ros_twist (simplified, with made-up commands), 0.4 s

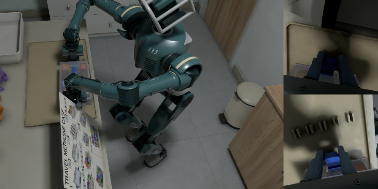R 351 -335 837, 0 0 -100, -91 41 0, 30. L 486 -38 837, 0 0 -100, 91 -41 0, 30. Base. Camera 778 780 2008, -42 -48 -77, -82 57 9

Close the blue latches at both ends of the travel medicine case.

right_twist: {linear: {x: 0.007, y: 0.014, z: 0.037}, angular: {x: 0.00, y: 0.00, z: 0.00}}
right_gripper: {position: 0.028}
left_twist: {linear: {x: -0.008, y: -0.014, z: 0.039}, angular: {x: 0.00, y: 0.00, z: 0.00}}
left_gripper: {position: 0.029}
cmd_vel: {linear: {x: 0.000, y: 0.000}, angular: {z: 0.000}}
